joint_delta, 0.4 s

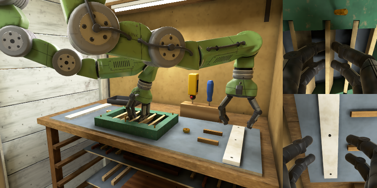R joints 28 12 55 32 138 122 12, 534 -435 89, 0 1 -100, -15 99 1, 55, tips 18 -36 146, 18 35 146, -18 36 146, -18 -36 147. L joints -40 8 46 41 117 137 84, 443 -45 42, -5 28 -96, -14 95 29, 4, tips 18 9 146, 18 -11 147, -18 -11 147, -18 9 145. Torso joints 744. Base. Camera -146 -565 310, 76 62 -20, 63 -77 -1

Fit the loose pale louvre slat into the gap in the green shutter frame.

R500499501500500501500501t500500500i500499500m500501500r500500500 L499500501499499502500505t500503500i500497500m500497500r500503500 B500500500
